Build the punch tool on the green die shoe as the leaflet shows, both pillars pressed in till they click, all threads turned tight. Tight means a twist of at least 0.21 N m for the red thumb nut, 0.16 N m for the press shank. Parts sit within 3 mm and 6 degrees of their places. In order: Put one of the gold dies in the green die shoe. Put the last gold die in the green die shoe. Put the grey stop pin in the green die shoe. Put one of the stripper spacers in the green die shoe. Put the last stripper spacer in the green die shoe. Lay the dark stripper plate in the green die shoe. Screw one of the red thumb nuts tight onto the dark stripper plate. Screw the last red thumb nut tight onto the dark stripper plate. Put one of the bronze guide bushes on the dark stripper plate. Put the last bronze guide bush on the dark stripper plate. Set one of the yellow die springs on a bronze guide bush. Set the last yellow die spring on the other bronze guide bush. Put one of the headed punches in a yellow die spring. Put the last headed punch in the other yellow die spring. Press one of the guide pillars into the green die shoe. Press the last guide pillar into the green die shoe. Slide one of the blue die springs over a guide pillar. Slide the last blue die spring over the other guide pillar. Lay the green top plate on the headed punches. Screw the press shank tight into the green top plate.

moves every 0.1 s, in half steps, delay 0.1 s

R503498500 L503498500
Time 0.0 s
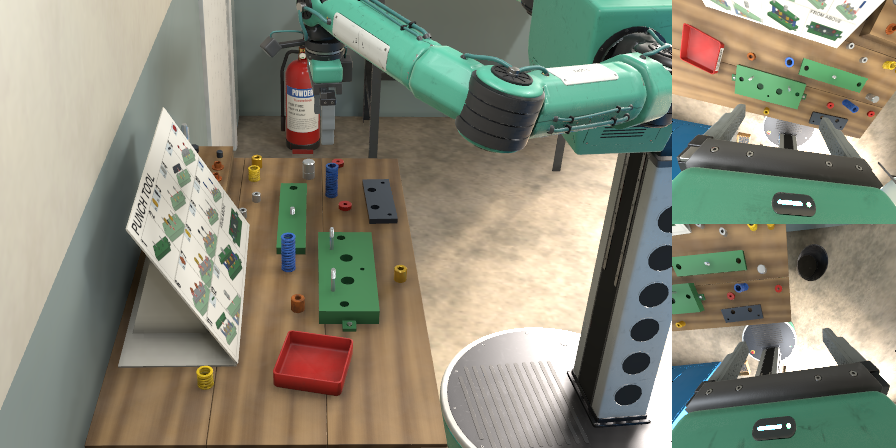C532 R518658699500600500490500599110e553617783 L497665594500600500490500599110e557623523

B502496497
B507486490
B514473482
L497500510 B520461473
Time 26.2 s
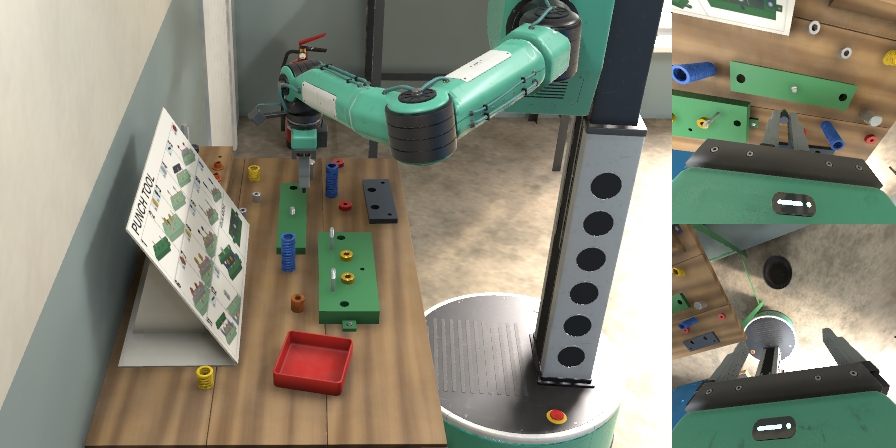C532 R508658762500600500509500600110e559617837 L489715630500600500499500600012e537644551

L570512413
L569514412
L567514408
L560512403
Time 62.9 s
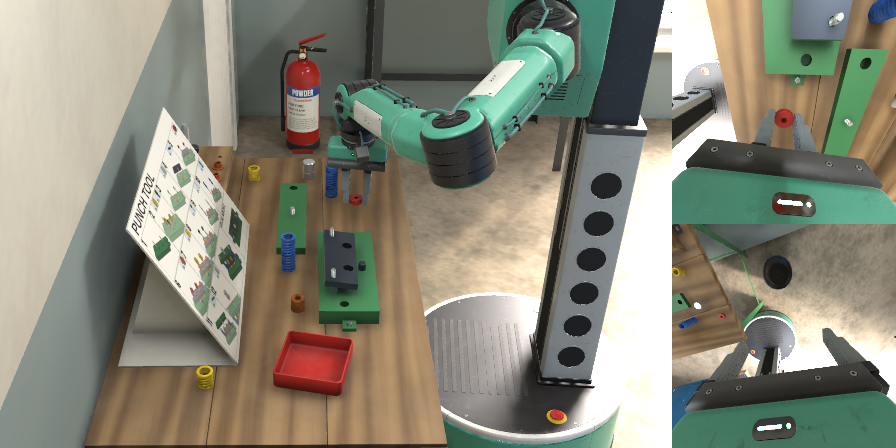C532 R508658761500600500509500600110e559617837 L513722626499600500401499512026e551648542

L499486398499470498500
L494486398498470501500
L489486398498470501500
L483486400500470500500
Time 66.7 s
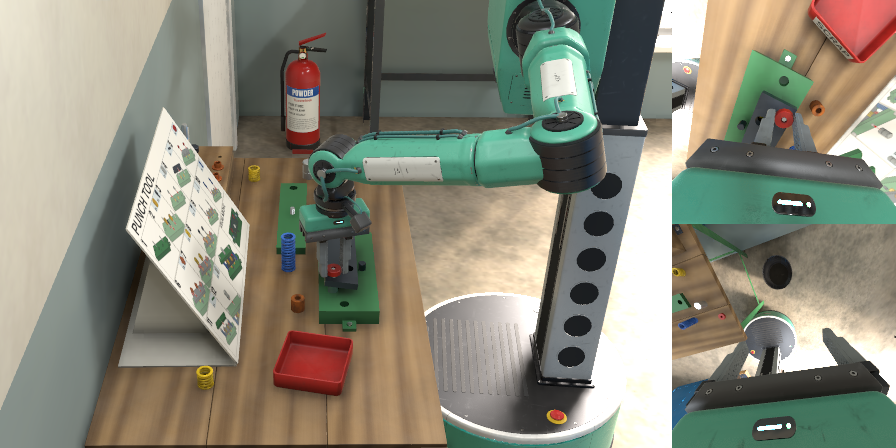C532 R508658761500600500509500600110e559617837 L501722567500600499402500482026e584642530

L501500502500618500500
L501500502500618500500
L501500502498616501500
L501500502498618501500
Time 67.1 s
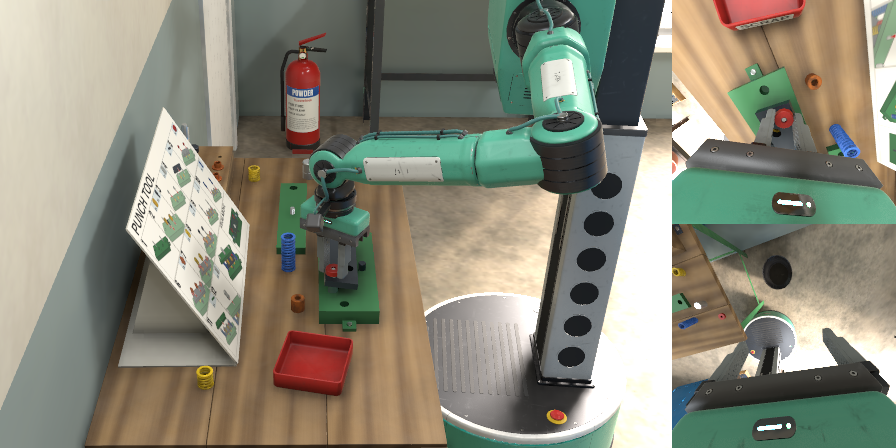C532 R508658761500600500509500600110e559617837 L501722567499600499422500562026e584642530

L501500502500616500500
L501500502500618500500
L501500502500618500500
L502500503500616500500
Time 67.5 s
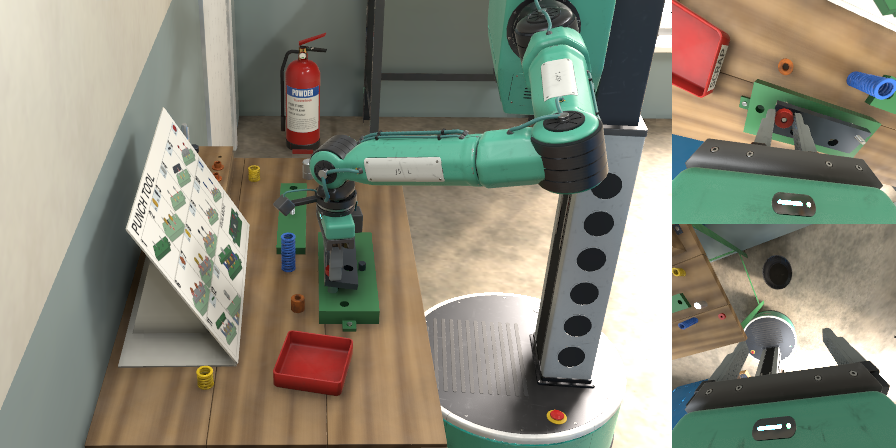C532 R508658761500600500509500600110e559617837 L501722567499600500495500600026e585642530

L502500503500616500500
L502500503500618500500
L502500503500618500500
L502500503500618500500
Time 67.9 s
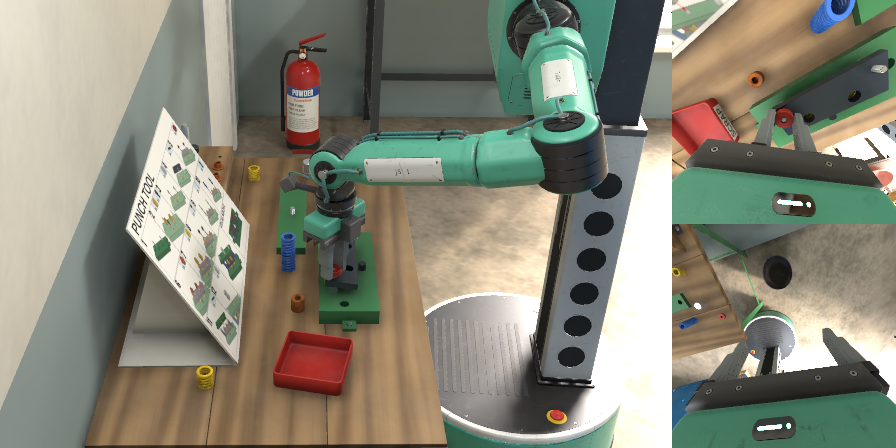C532 R508658761500600500509500600110e559617837 L501722567499600500572500570026e585642530

L502500503500620500500
L502500503500616500500
L502500503500616500500
L502500503500618500500
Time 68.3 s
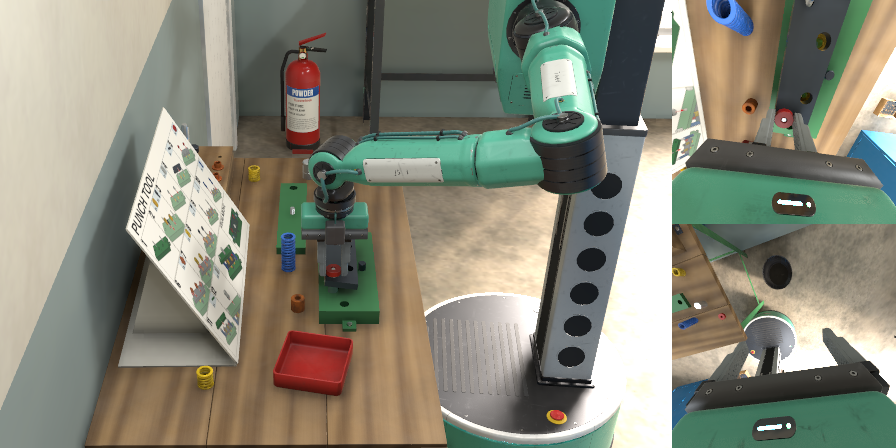C532 R508658761500600500509500600110e559617837 L501722567500600501600500492026e584643530

L502500503500620500500
L502500503500618500500
L502500503500618500500
L502498503500610500500
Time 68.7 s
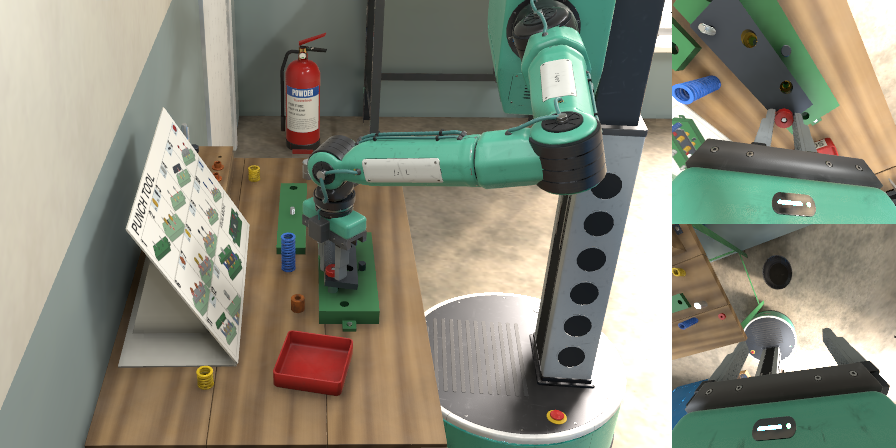C532 R508658761500600500509500600110e559617837 L501722567500600500560500420026e584643530

L504498502500570500500
L502498503500528500500
hold
hold
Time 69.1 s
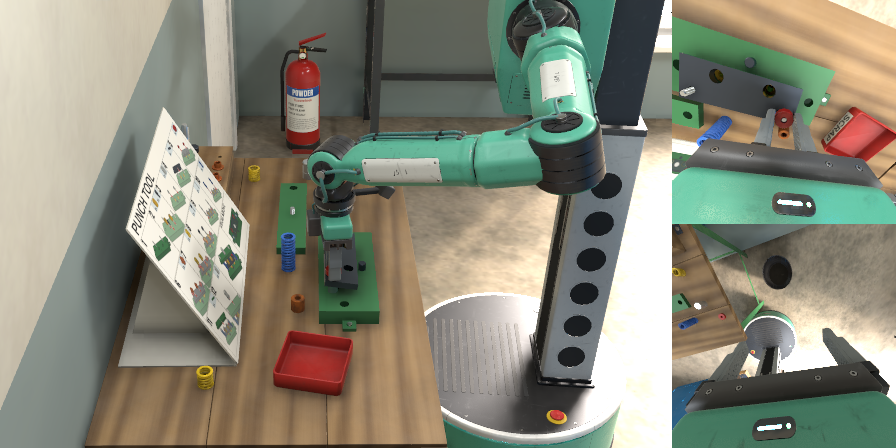C532 R508658761500600500509500600110e559617837 L501722567501600500512500401026e584643530

L502498503498452501510
L502498503498402501500
L503498500498378501500
L502498499500378500500
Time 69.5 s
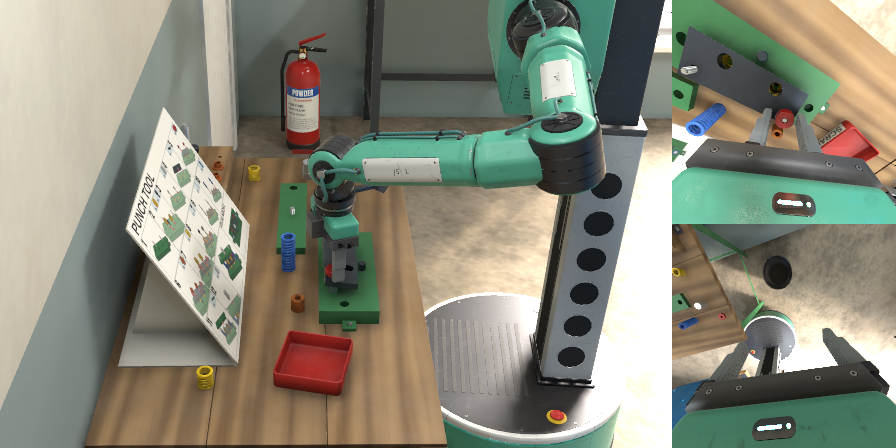C532 R508658761500600500509500600110e559617837 L501723567500600500544500410036e584643530

L502498499501378502500
L501498502500378500500
L504498502500380500500
L501498502500378500500
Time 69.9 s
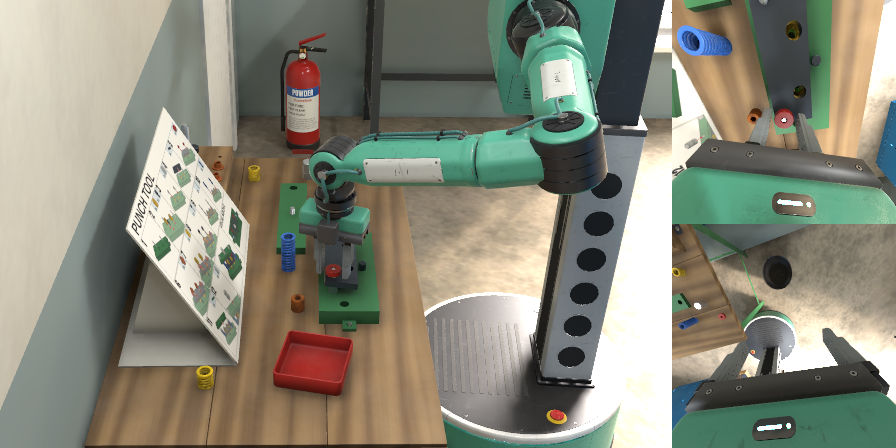C532 R508658761500600500509500600110e559617837 L501723567500600500598500479036e584643530

L501498502500378500500
L501498502500378500500
L503498500500380500500
L503496500500378500500
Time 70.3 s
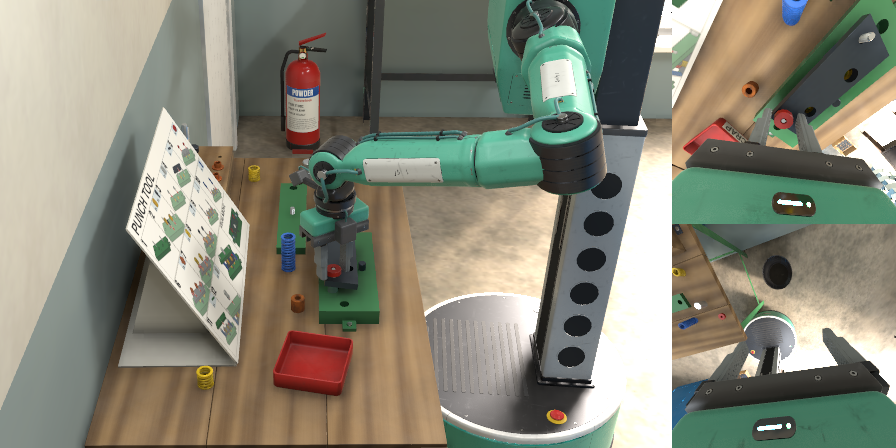C532 R508658761500600500509500600110e559617837 L501723567500600500578500562036e584643530

L503496500500378500500
L503498500500378500500
L501500502500378500500
L501498502500378500500
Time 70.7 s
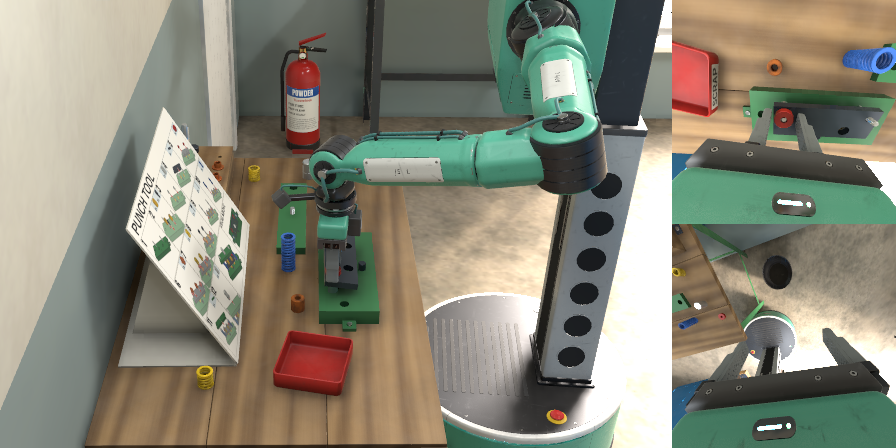C532 R508658761500600500509500600110e559617837 L502723567500600500500500600036e584643530

L501498502500378500500
L503498500500378500500
L503498500500378500500
L501496502500378500500
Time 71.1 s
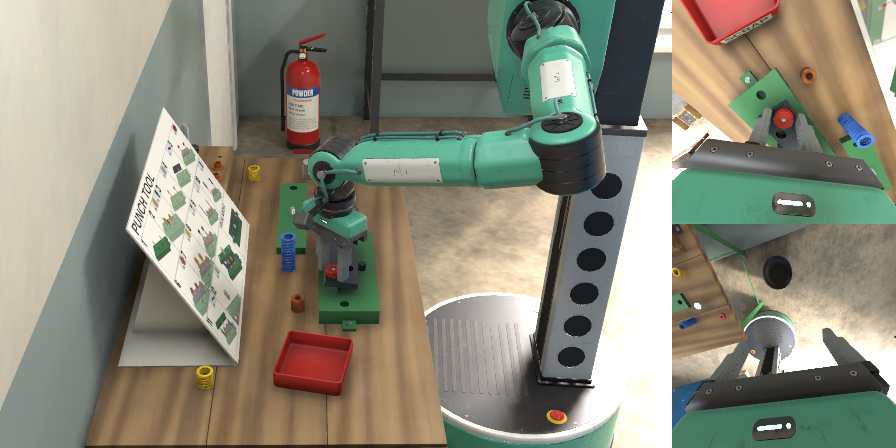C532 R508658761500600500509500600110e559617837 L501723567500600500422500562036e584643530

L501498502498378501500
L501498502498380501500
L504498502501378502500
L503496500501394502464
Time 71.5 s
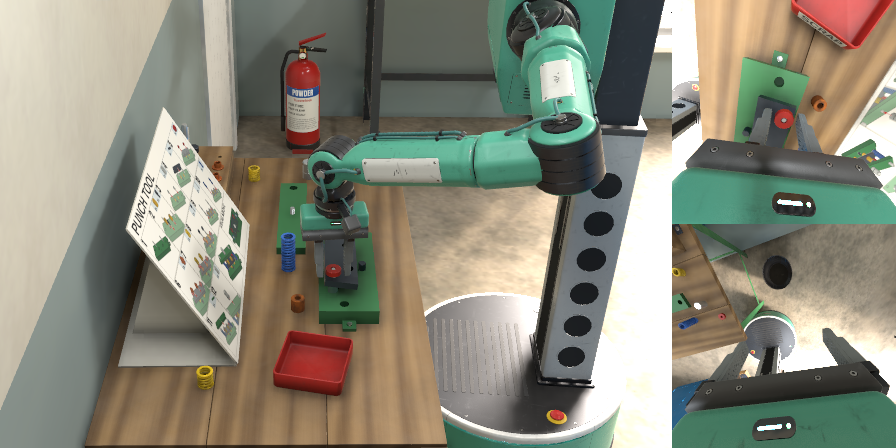C532 R508658761500600500509500600110e559617837 L501723567500600499402500478036e584643530

L503498500500476500500
L501498502500568500500
L502500503500612500500
L502500503498622501500
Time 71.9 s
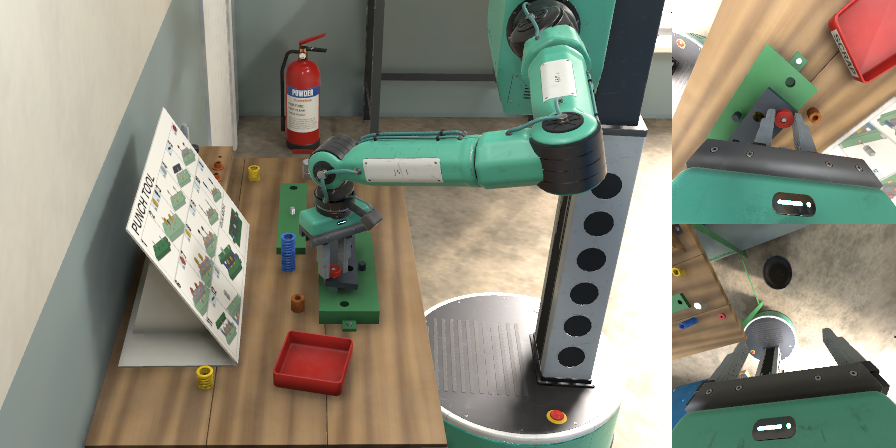C532 R508658761500600500509500600110e559617837 L501723567500600500408500460026e584643530

L502500503500622500500
L502500503500622500500
L502500503500622500500
L502498503500622500500
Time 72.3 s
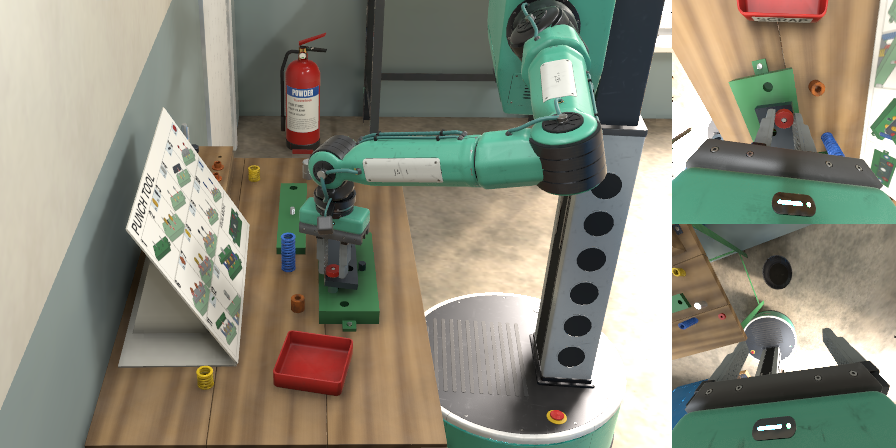C532 R508658761500600500509500600110e559617837 L501723567500600500411500546026e584643530

L502498503500622500500
L502498503500622500500
L502498503500624500500
L502500503500624500500
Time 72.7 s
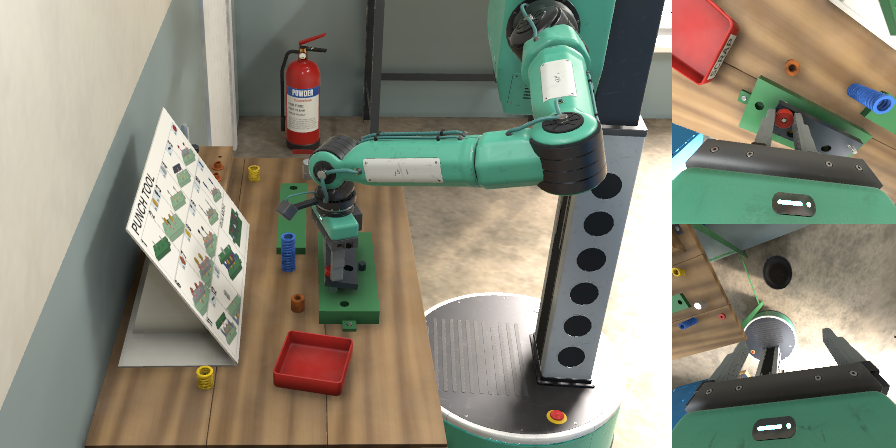C532 R508658761500600500509500600110e559617837 L501723567500600500480500598026e584643530

L502500503500622500500
L502500503500622500500
L501500502500622500500
L501500502500622500500
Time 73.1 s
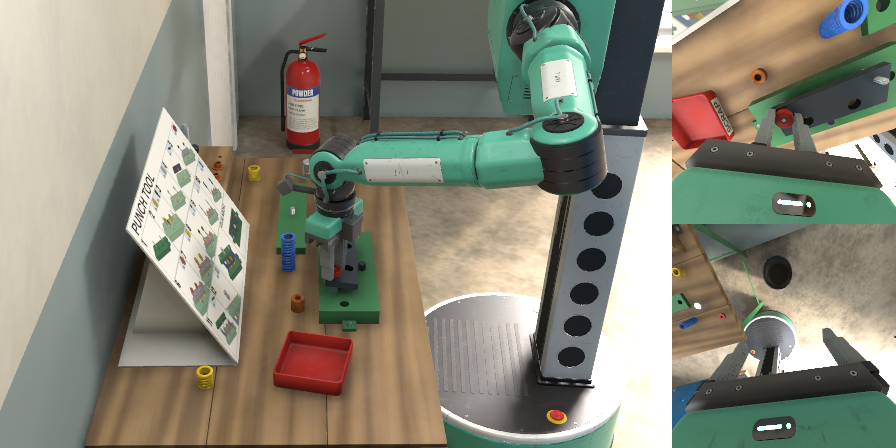C532 R508658761500600500509500600110e559617837 L501723567499600500564500577026e584643530

L501500502500620500500
L501500502500620500500
L501498502500624500500
L501498502498624501500
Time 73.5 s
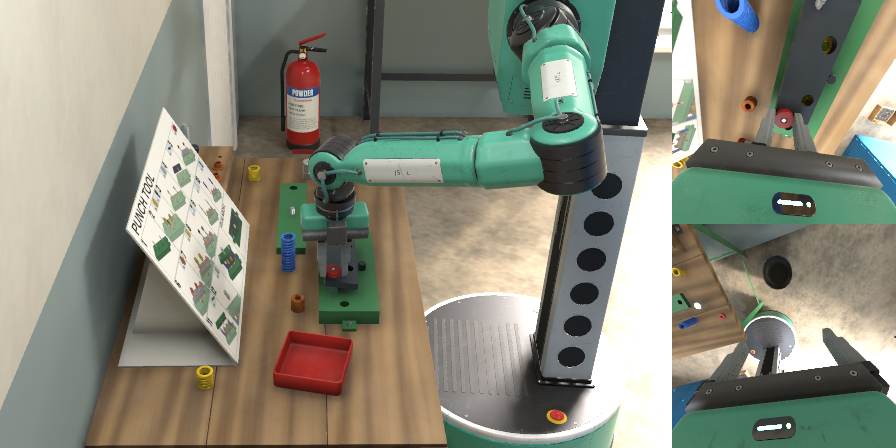C532 R508658761500600500509500600110e559617837 L501723567500600500600500499026e584643530

L501498502498624501500
L501498502500622500500
L501498502500620500500
L501498502500612500500
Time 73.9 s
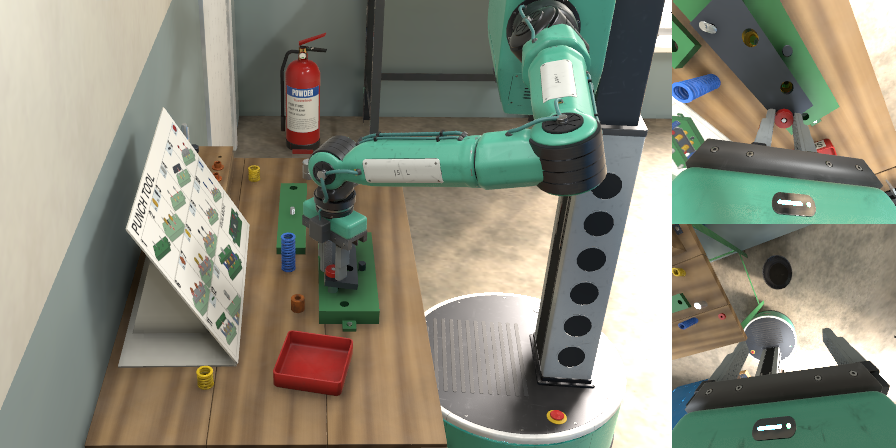C532 R508658761500600500509500600110e559617837 L501723567500600500561500421026e584643530

L501498502500572500500
L501498502500530500500
hold
hold
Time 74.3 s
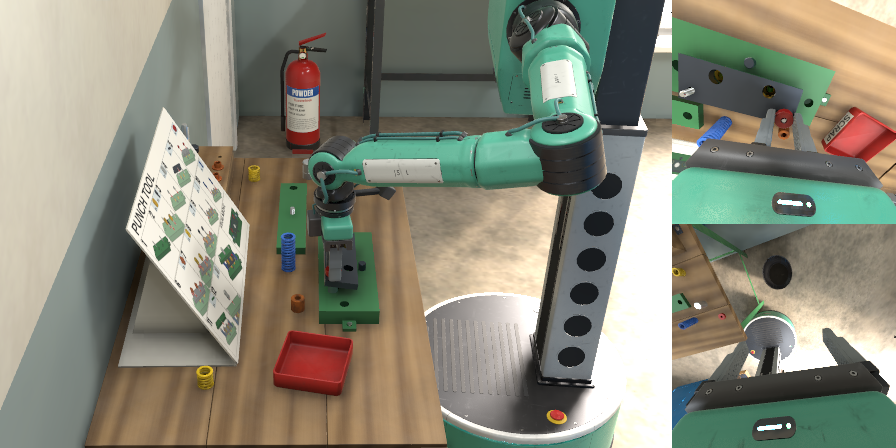C532 R508658761500600500509500600110e559617837 L501723567500600500511500401026e584643530

L501498502498450501510
L501498502498400501500
L501498502500380500500
L503498500500378500500
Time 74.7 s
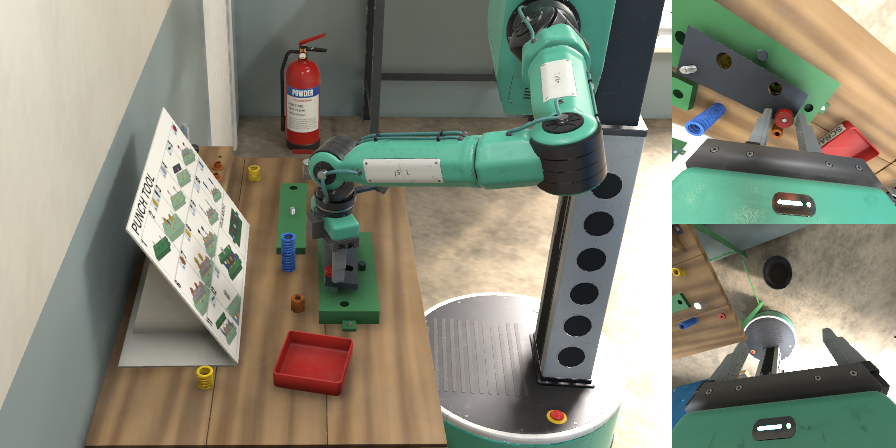C532 R508658761500600500509500600110e559617837 L501723567500600500545500410036e584643530

L503498500500378500500
L503498500500378500500
L503498500500380500500
L503498500500380500500
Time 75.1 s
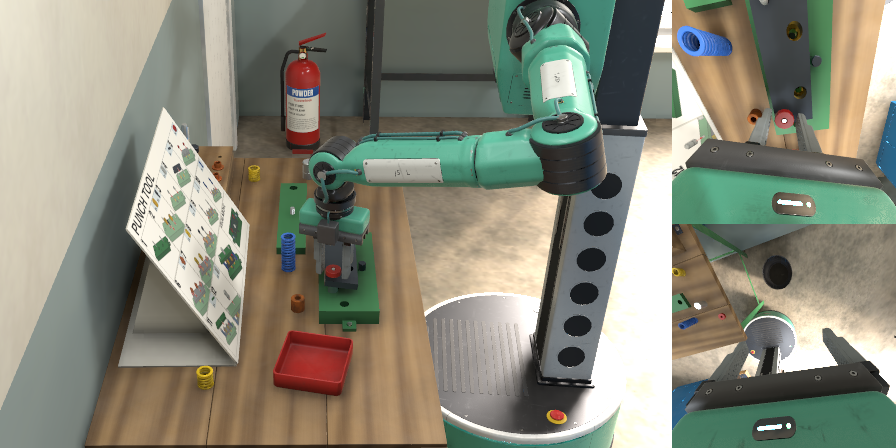C532 R508658761500600500509500600110e559617837 L501723567500600500595500468036e584643530

L501498502500378500500
L501498502500376500500
L503498500500380500500
L503498500500378500500
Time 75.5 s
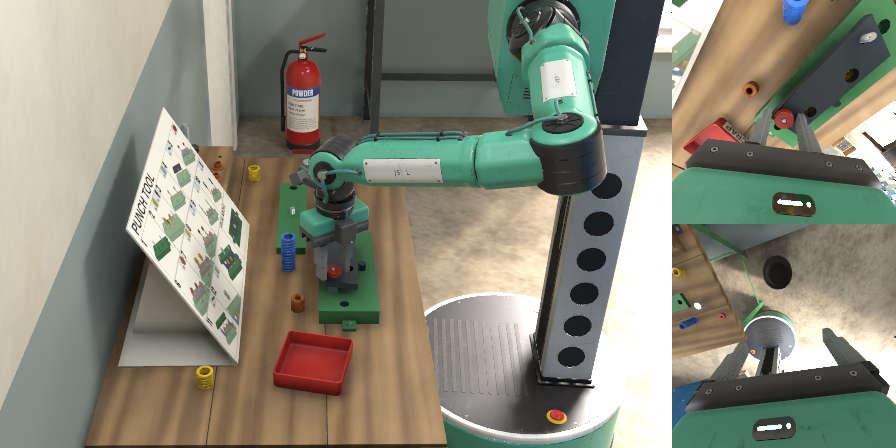C532 R508658761500600500509500600110e559617837 L501723567500600500578500563036e584643530

L501498502500378500500
L501498502500378500500
L504498502500378500500
L504498502500378500500
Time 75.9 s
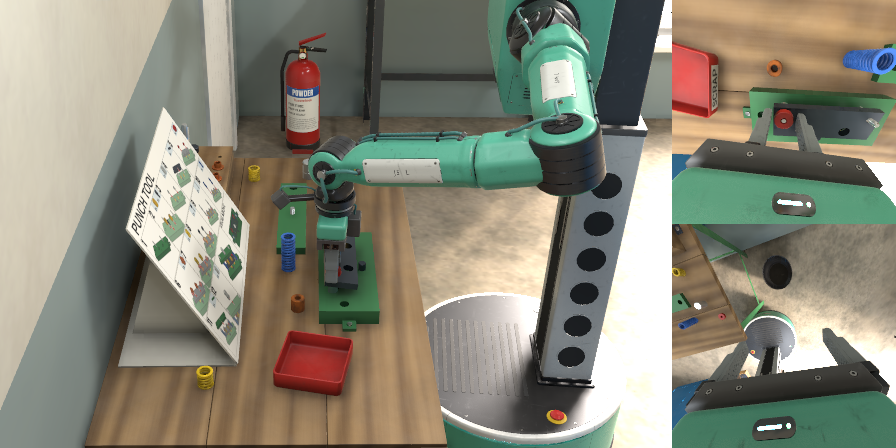C532 R508658761500600500509500600110e559617837 L501723567500600500500500600036e584643530

L503498500500376500500
L501498502498378501500
L501496502500380503500
L501496502501378502500
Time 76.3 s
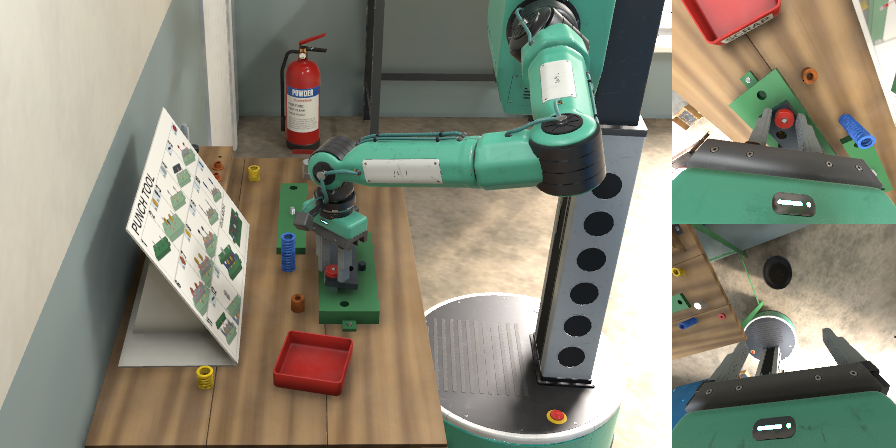C532 R508658761500600500509500600110e559617837 L502723567500600499422501562036e584643530

L503498500500378500500
L503500500500380500500
L501498502500380500500
L501496502501394502464
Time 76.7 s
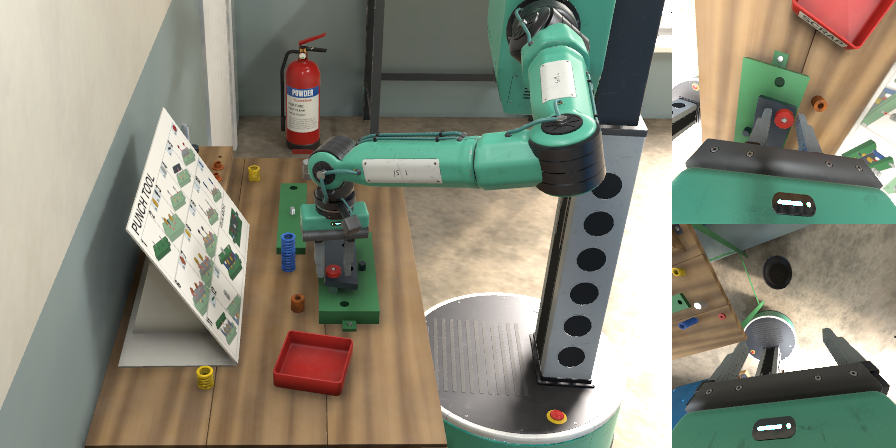C532 R508658761500600500509500600110e559617837 L502723567500600500402500478036e584643530

L501498502498476501500
L503498500498566501500
L503498500500614500500
L503498500500624500500
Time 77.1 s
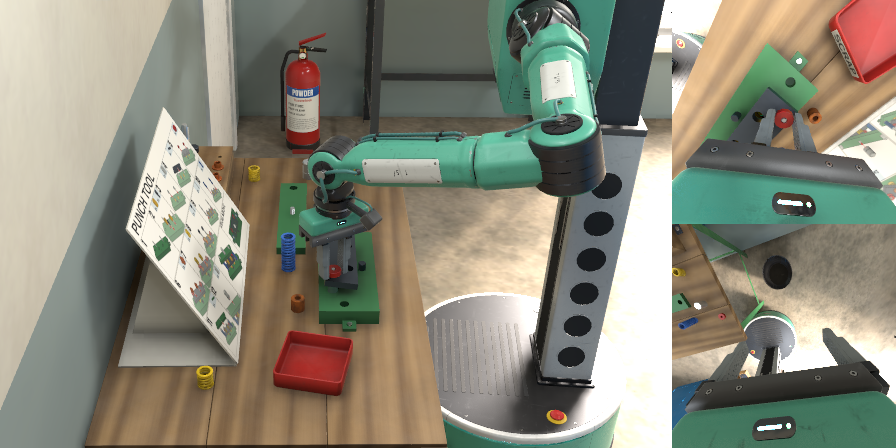C532 R508658761500600500509500600110e559617837 L501723567500600500409500459026e584643530

L501498502500624500500
L501498502500620500500
L501498502500620500500
L501498502500622500500
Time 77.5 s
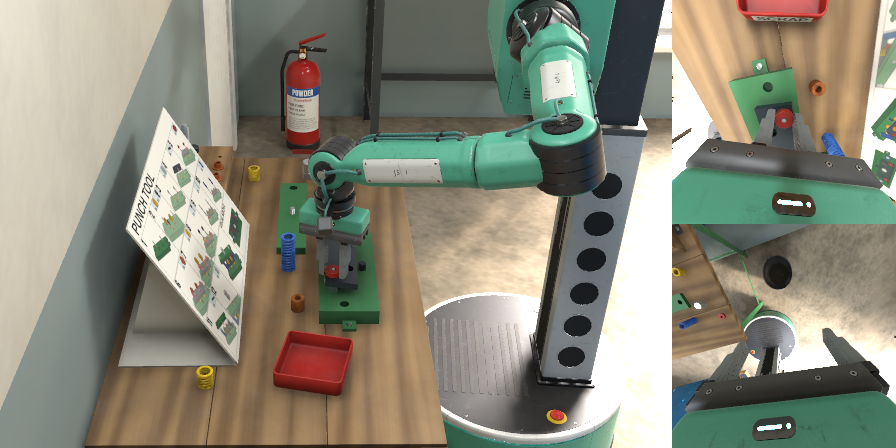C532 R508658761500600500509500600110e559617837 L501723567500600500411500545026e584643530

L501498502500622500500
L501498502500622500500
L501498502500622500500
L501498502500620500500
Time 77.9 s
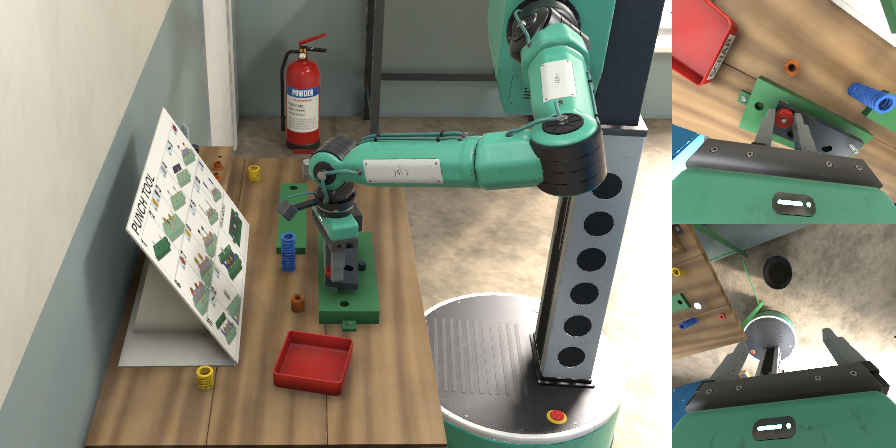C532 R508658761500600500509500600110e559617837 L502723567500600500481500598026e584643530

L501498502500620500500
L501498502500622500500
L501498502500624500500
L501498502500622500500
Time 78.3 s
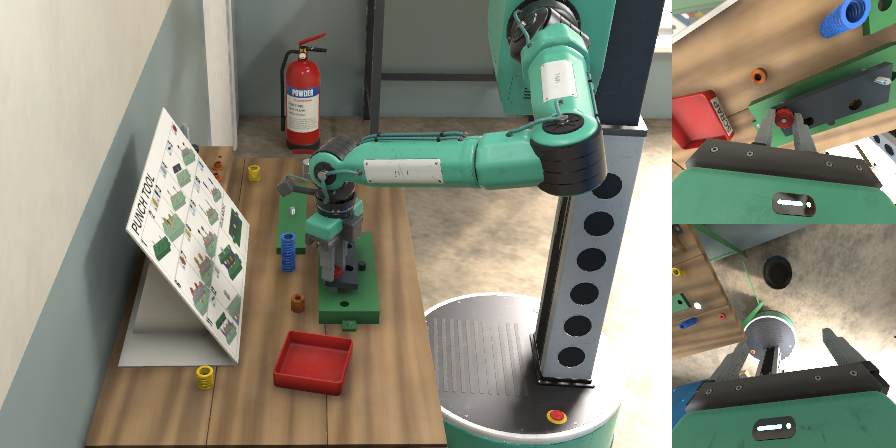C532 R508658761500600500509500600110e559617837 L501723567499600500555500584026e584643530

L502498503500622500500
L502498503500622500500
L502498503499622498500
L502498503499622498500
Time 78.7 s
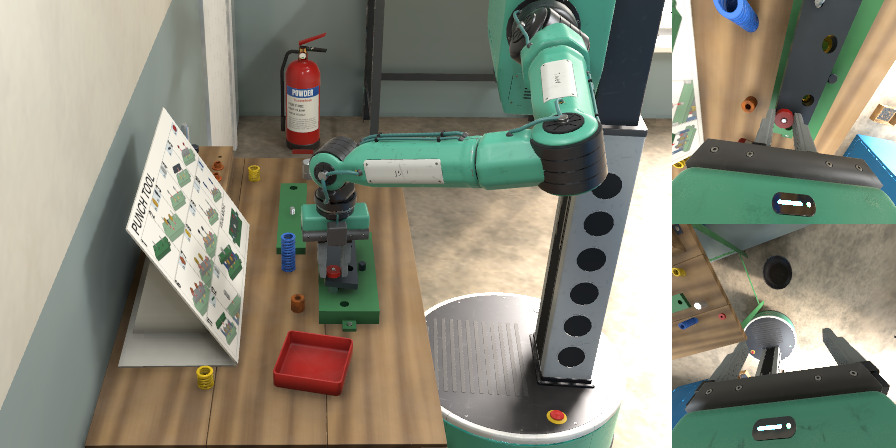C532 R508658761500600500509500600110e559617837 L501723567499600500600501498026e585643530

L502498503500622500500
L502498503500622500500
L502498503499622498500
L502498503500614500500
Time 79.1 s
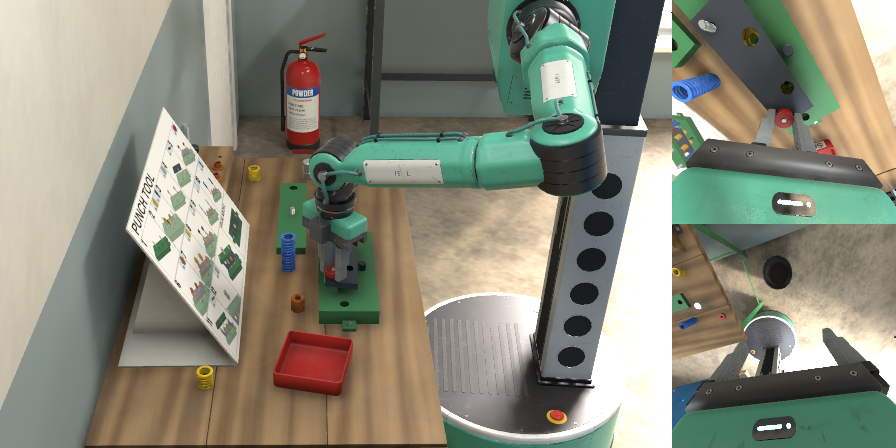C532 R508658761500600500509500600110e559617837 L501723567500600500561501421026e584643530

L502498503500574500500
hold
hold
hold
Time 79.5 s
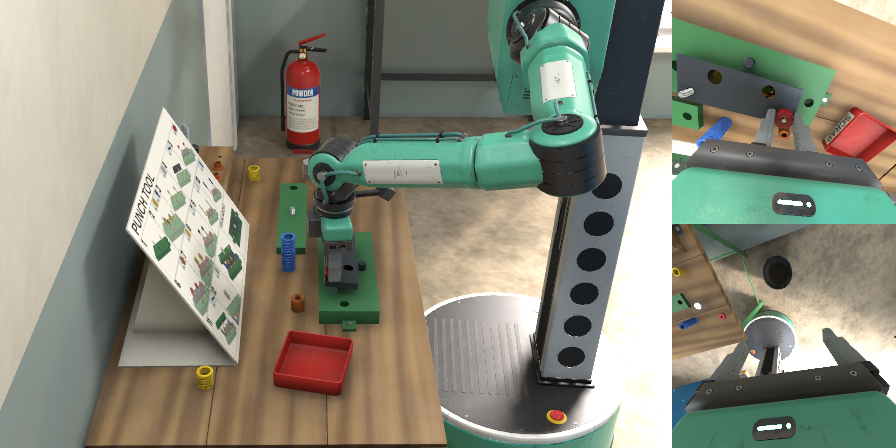C532 R508658761500600500509500600110e559617837 L501723567500600500511500401026e584643530

L502498503500450500510
L502498503500400500500
L501498502500378500500
L503496500498378501500
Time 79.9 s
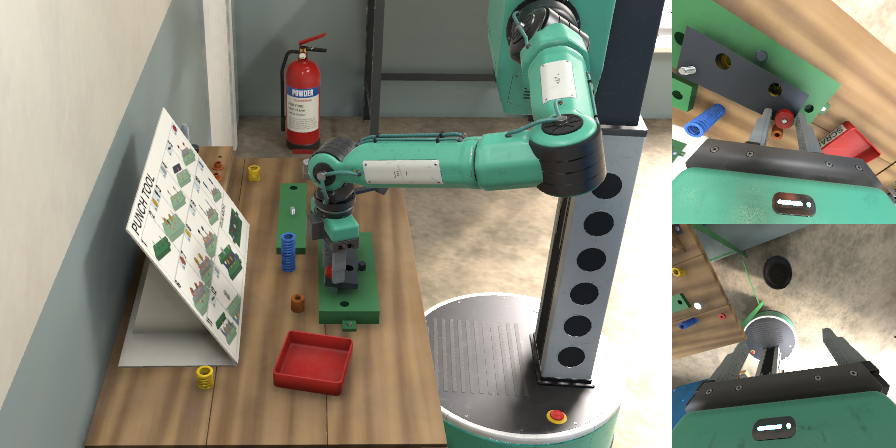C532 R508658761500600500509500600110e559617837 L501723567500600500544500410036e584644530

L503496500498378501500
L503498500500378500500
L503498500500376500500
L503498500500376500500
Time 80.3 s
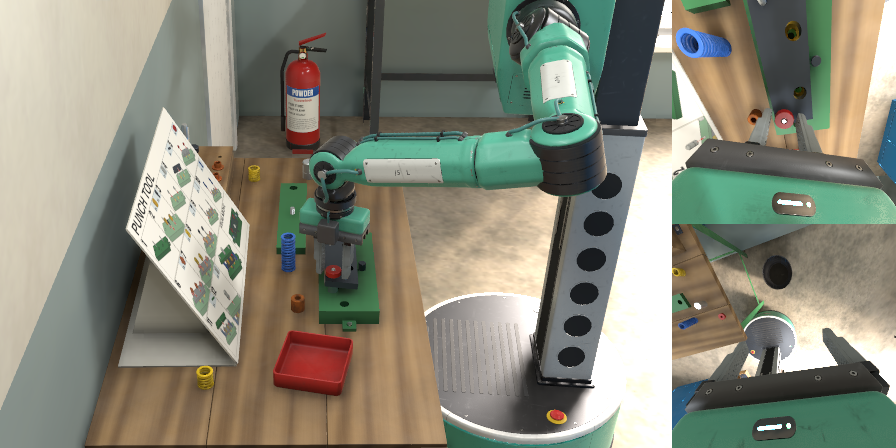C532 R508658761500600500509500600110e559617837 L501723567499600500598500478036e584643530

L501498502500378500500
L501498502501380502500
L503498500501378502500
L503498500500378500500
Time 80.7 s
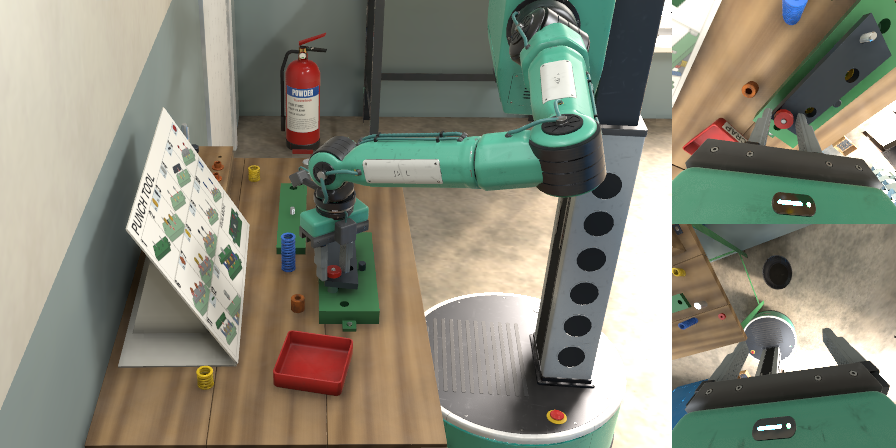C532 R508658761500600500509500600110e559617837 L501723567499600500578500563036e584643530

L501498502500378500500
L501498502500378500500
L503498500500378500500
L503498500500378500500
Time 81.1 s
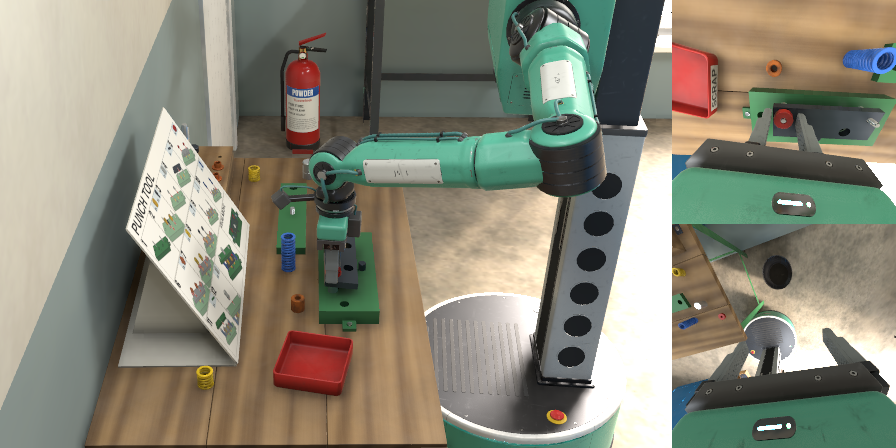C532 R508658761500600500509500600110e559617837 L501723567500600500500500600036e584644530

L503498500500378500500
L501498502500376500500
L501498502498378501500
L501496502500378503500
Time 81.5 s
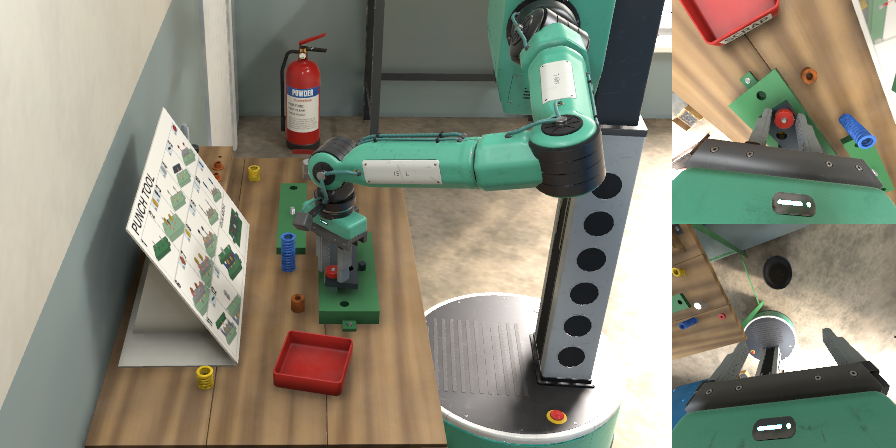C532 R508658761500600500509500600110e559617837 L501723567500600500422501563036e584644530

L504496502501378502500
L503498500501378502500
L501498502500378500500
L501498502500396500464
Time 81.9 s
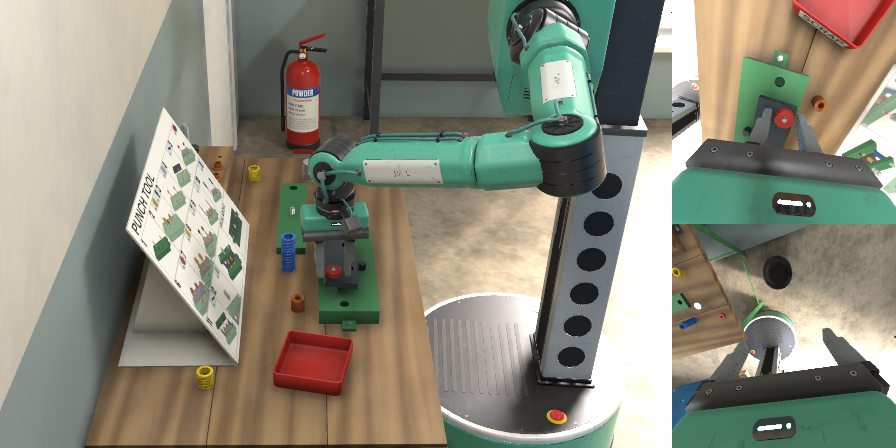C532 R508658761500600500509500600110e559617837 L502723567500600500402500478036e584644530

L503498500500478500500
L503498500500566500500
L503498500500612500500
L503498500500622500500
